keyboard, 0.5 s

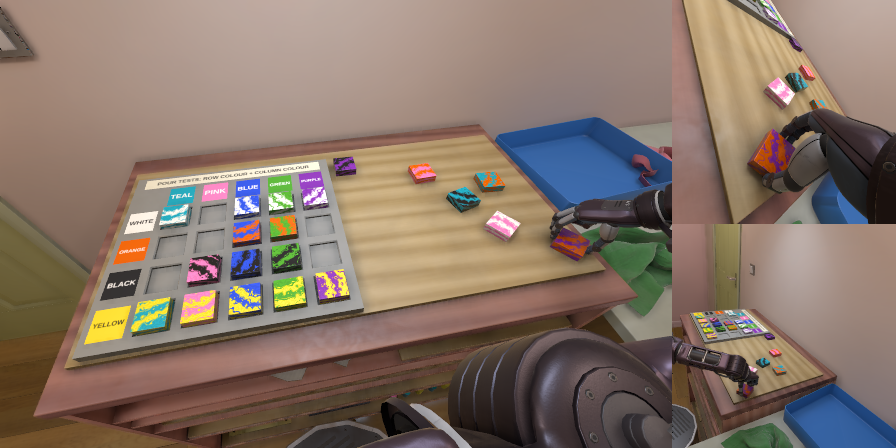R 469 470 357, 0 100 0, -72 0 69, 47, tips 13 9 104, 20 69 106, 5 69 105, -8 34 54, -18 33 49. Base. Head -31 50. Camera 1380, 0 76 65, 100 0 0

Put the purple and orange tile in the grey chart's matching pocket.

> a16 r34 w1 q2 x16 thumb 0 3 -1 index 0 -3 0 middle 0 -3 -1 ring 0 0 -3 little 0 0 -2
